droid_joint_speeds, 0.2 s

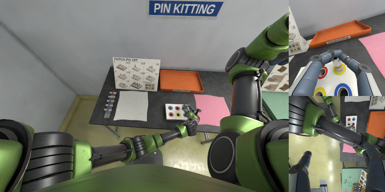R joints 28 84 123 20 115 -14, 234 -344 1501, 0 0 -100, 100 0 0, 126, tips 0 -75 146, 12 74 147, -12 74 147. L joints -71 24 68 -38 -38 131, 457 -355 952, 95 -4 -32, -16 -92 -35, 2, tips 0 12 145, 12 4 142, -12 -19 147. Torso joints 663. Base. Head 0 57. Camera 103 -3 1655, 54 0 -84, 0 -100 0

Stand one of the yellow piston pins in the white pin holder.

[0.00, 0.00, 0.00, 0.00, 0.00, 0.00, 0.00, 0.000, 0.000, 0.000, 0.000, 0.000, 0.000, 0.000, 0.000, 0.000, 0.00, -0.02, 0.01, -0.01, 0.03, 0.00, 1.00, 0.000, 0.000, 0.000, 0.000, 0.000, 0.000, 0.000, 0.000, 0.000, 0.000, 0.000, 0.000, 0.00, 0.00, 0.00]
